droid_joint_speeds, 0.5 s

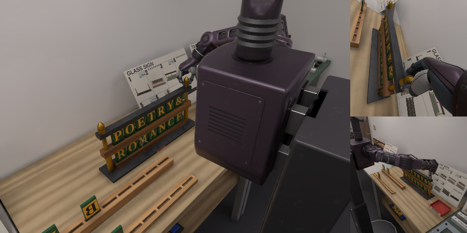R joints 96 79 -116 82 127 -45 -59, 464 -409 231, 0 -1 -100, 74 67 0, 17, tips 13 25 104, 20 53 105, 6 55 105, -9 35 47, -18 35 43. Torso joints 852. Base. Camera -86 394 729, 50 -65 -58, -80 -60 -1

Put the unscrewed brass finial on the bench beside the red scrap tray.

[-0.25, -0.41, 0.24, -0.76, 0.33, -0.96, -1.27, 0.97, 0.000, 0.000, 0.000, 0.000, 0.000, 0.000, 0.000, 0.000, 0.000, 0.000, 0.000, 0.000, 0.000, 0.000, 0.000, 0.000, 0.000, 0.000, 0.000]
